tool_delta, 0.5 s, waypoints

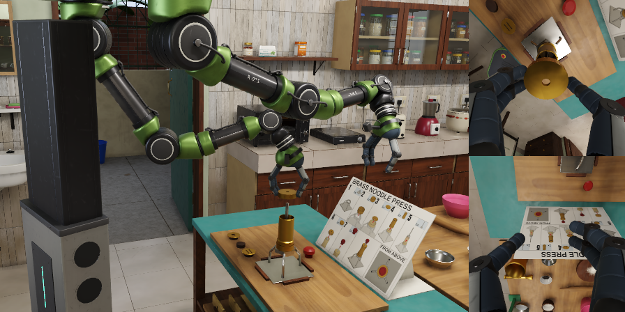R 456 366 1339, -11 99 -5, -46 -1 89, 61, tips 0 -40 145, 12 39 146, -12 38 146. L 184 474 1379, 0 100 0, 94 0 -35, 53, tips 0 35 145, 12 -35 147, -12 -35 147. Base. Camera 774, 1 25 97, 100 -2 0

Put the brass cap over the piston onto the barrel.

R500500499500499500501t500499500i500500500m500500500 L499501518500500500486t500490498i500510499m500510499 B500500500
